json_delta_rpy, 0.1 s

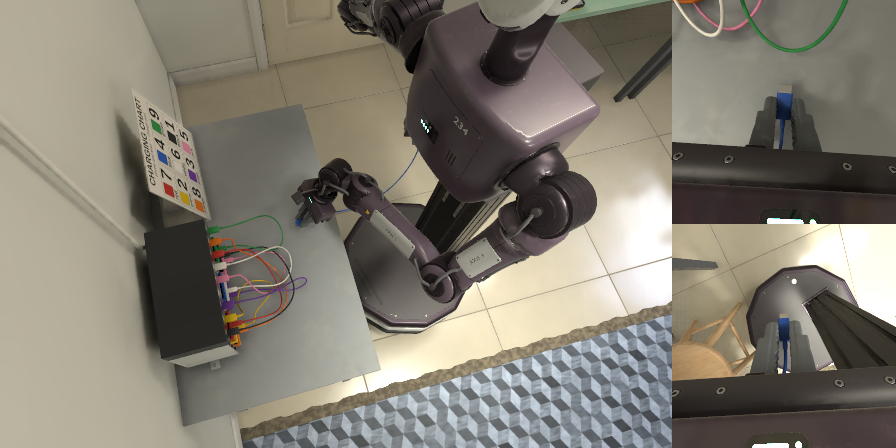R -43 -199 56, -7 -12 -99, -87 50 0, 10. L 376 -136 51, 47 -1 -88, -3 -100 0, 14. Base. Camera 566 312 1255, -21 -30 -93, -88 48 4

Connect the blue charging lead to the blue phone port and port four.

{"right": {"grip": 0.00}, "left": {"position": {"x": -3.1, "y": 7.5, "z": 4.8}, "rotation": {"roll": 0.1, "pitch": 0.1, "yaw": 0.5}, "grip": 0.00}}
